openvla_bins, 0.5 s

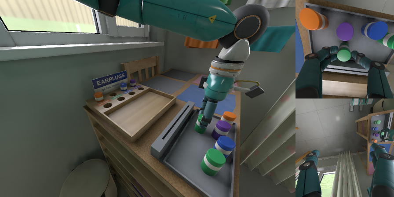R 418 -128 -149, 0 85 52, -70 -37 61, 126, tips 0 -75 146, 12 74 147, -12 74 147. L 180 65 313, 0 85 52, -54 44 -72, 32, tips 0 25 145, 12 -24 146, -12 -24 147. Base. Head 46 31. Camera 278, 0 -85 -52

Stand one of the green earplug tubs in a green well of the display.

128 128 128 128 128 128 255 128 128 128 128 128 128 128 128 128 128 128 128 128 128 128 26 128 123 127 128 131 127 128 131 127 128 128 128 128 128
